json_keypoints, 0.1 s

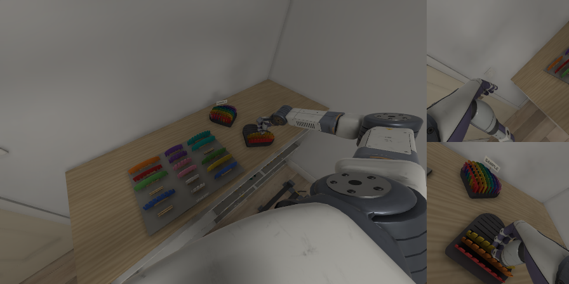R 520 -557 65, -7 2 -100, 96 -28 -8, 0, tips 16 41 124, 22 54 122, 5 53 124, -10 41 67, -21 38 63. L 357 513 489, 0 0 -100, -100 0 0, 96, tips 15 12 123, 21 -106 124, 4 -106 125, -13 -107 122, -28 -104 102. Base. Head -26 50. Camera 118 -34 688, 57 -28 -77, -44 -90 0
{"right": {"points": [528.9, -558.6, 184.6, 510.4, -553.8, 65.7, 529.5, -559.5, 64.1], "thumb": [16.2, 40.9, 123.8], "index": [21.9, 53.7, 122.2], "middle": [4.6, 52.6, 123.9], "ring": [-10.1, 41.0, 67.1], "little": [-20.9, 37.9, 62.5]}, "left": {"points": [357.0, 512.9, 609.1, 299.1, 512.9, 489.1, 415.1, 512.8, 489.1], "thumb": [15.0, 12.0, 123.1], "index": [21.1, -105.7, 124.2], "middle": [4.0, -106.2, 125.3], "ring": [-12.6, -106.9, 121.5], "little": [-28.2, -104.4, 102.2]}, "base": [0.0, 0.0, 0.000], "head": [-0.460, 0.879]}

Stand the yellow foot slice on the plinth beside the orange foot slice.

{"right": {"points": [528.5, -559.2, 182.8, 510.0, -554.6, 63.9, 529.1, -560.3, 62.4], "thumb": [16.9, 51.3, 120.0], "index": [21.1, 47.2, 119.2], "middle": [4.8, 47.3, 121.2], "ring": [-10.7, 40.3, 66.7], "little": [-21.3, 37.7, 62.8]}, "left": {"points": [357.3, 512.9, 609.0, 299.3, 512.9, 489.0, 415.3, 512.9, 489.0]}, "head": [-0.459, 0.879]}
